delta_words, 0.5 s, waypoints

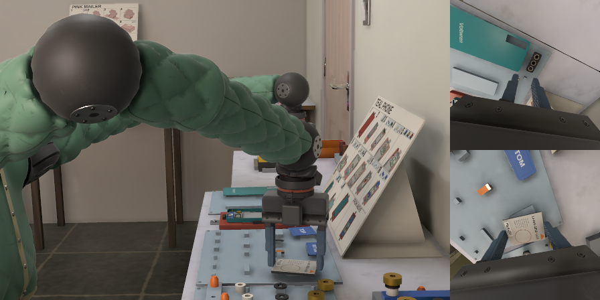R 115 416 1119, 0 100 0, 96 0 -27, 75. L 166 378 1670, 1 100 -4, 99 0 17, 28. Camera 1269, 0 19 98, 100 3 0

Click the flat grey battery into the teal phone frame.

R left 13 up 15 away 93 tipaway 0 close 3 L left 1 down 3 near 31
